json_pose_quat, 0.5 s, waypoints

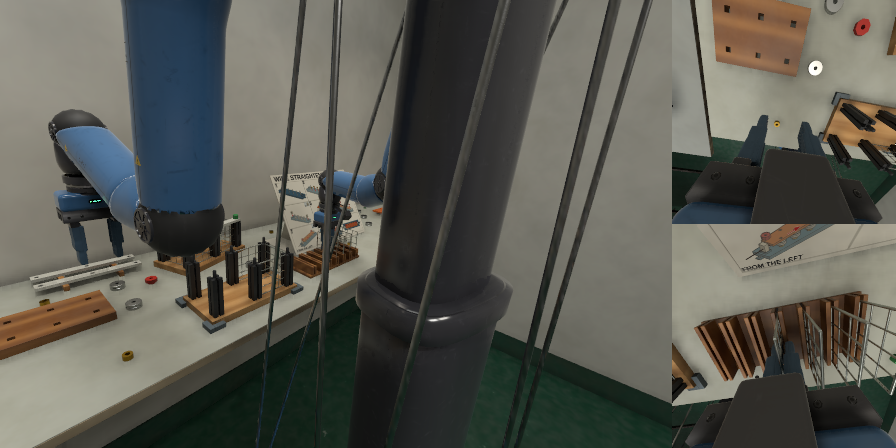R 490 -263 60, 0 0 -100, 26 -97 0, 6. L 390 331 182, 0 0 -100, 26 -97 0, 45. Base. Camera -306 280 439, 77 -56 -30, -57 -82 7
{"right": {"position": [0.490, -0.263, 0.060], "rotation": [0.001, 0.992, 0.129, -0.002], "gripper": 0.006}, "left": {"position": [0.390, 0.331, 0.182], "rotation": [0.002, -0.992, -0.130, 0.002], "gripper": 0.045}, "base": [0.000, 0.000, 0.000]}

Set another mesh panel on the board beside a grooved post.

{"right": {"position": [0.485, -0.247, 0.184], "rotation": [0.002, 0.992, 0.129, 0.001], "gripper": 0.000}}
